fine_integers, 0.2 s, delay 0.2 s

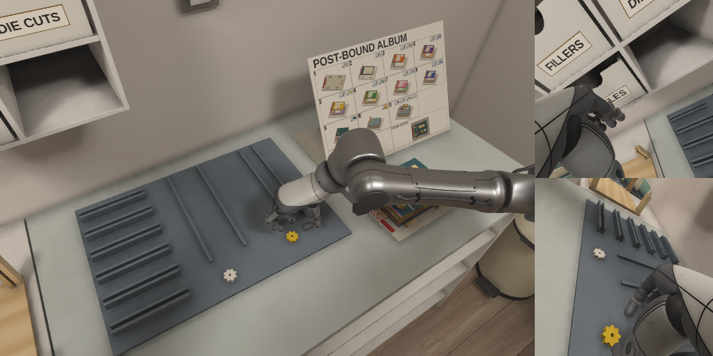R 555 -165 821, 0 0 -100, 64 77 0, 22, tips 15 24 122, 17 77 124, 7 47 80, -11 44 71. L 673 251 1166, 0 0 -100, -100 0 0, 104, tips 9 10 133, 25 -112 135, 7 -113 135, -11 -113 131. Base. Camera 253 168 1473, 51 -44 -74, -65 -76 0
55471,-16543,82122,10643,29522,-50,2215,1526,2385,12248,1692,7712,12386,694,4727,8045,-1068,4361,7132,67317,25093,116611,22207,-22207,-28,10370,877,989,13310,2490,-11247,13484,651,-11254,13532,-1134,-11325,13128,0,0,0

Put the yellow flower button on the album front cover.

55444,-16577,80382,10644,29520,-45,2201,1489,2381,12246,1666,7625,12361,673,4691,7987,-1067,4362,7170,67334,25120,116597,22211,-22211,-18,10370,877,989,13310,2492,-11247,13484,653,-11253,13532,-1134,-11325,13128,-2,-3,-1
